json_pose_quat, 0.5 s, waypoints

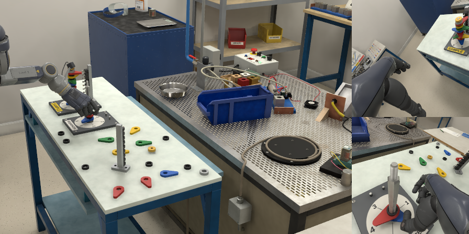R 504 -437 66, 34 -22 -91, -54 -84 0, 27, tips 16 18 107, 16 76 107, 6 43 71, -10 41 62, -22 40 56. L 491 -49 342, 0 0 -100, -100 0 0, 96, tips 15 12 123, 21 -106 124, 4 -106 125, -13 -107 122, -28 -104 102. Base. Camera -1335 -691 886, 91 -5 -41, -5 -100 2
{"right": {"position": [0.504, -0.437, 0.066], "rotation": [0.059, 0.938, -0.277, 0.200], "gripper": 0.027, "thumb": [0.016, 0.018, 0.107], "index": [0.016, 0.076, 0.107], "middle": [0.006, 0.043, 0.071], "ring": [-0.010, 0.041, 0.062], "little": [-0.022, 0.040, 0.056]}, "left": {"position": [0.491, -0.049, 0.342], "rotation": [0.001, 0.708, -0.707, -0.001], "gripper": 0.096, "thumb": [0.015, 0.012, 0.123], "index": [0.021, -0.106, 0.124], "middle": [0.004, -0.106, 0.125], "ring": [-0.013, -0.107, 0.122], "little": [-0.028, -0.104, 0.102]}, "base": [0.000, 0.000, 0.000]}

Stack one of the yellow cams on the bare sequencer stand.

{"right": {"position": [0.486, -0.608, 0.039], "rotation": [0.026, 0.971, -0.125, 0.204], "gripper": 0.028, "thumb": [0.015, 0.017, 0.106], "index": [0.016, 0.077, 0.108], "middle": [0.006, 0.043, 0.073], "ring": [-0.010, 0.040, 0.065], "little": [-0.021, 0.039, 0.059]}, "left": {"position": [0.492, -0.050, 0.342], "rotation": [0.000, 0.708, -0.707, -0.001]}}
